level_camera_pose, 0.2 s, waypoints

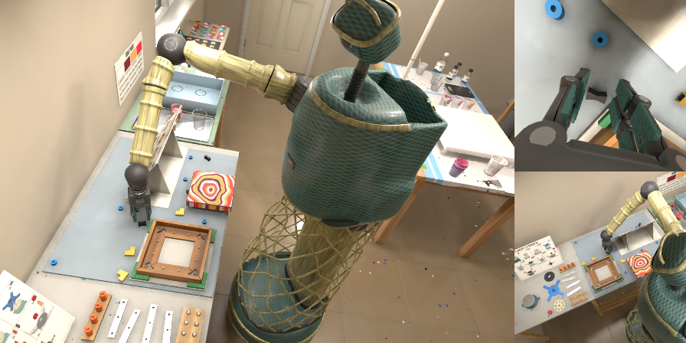R -286 1210 948, 1 100 0, 96 -1 28, 40. Base. Camera 2067, 11 68 72, 99 -16 0
R428803487501600500596499528040 B500500500

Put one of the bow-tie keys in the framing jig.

R428807486
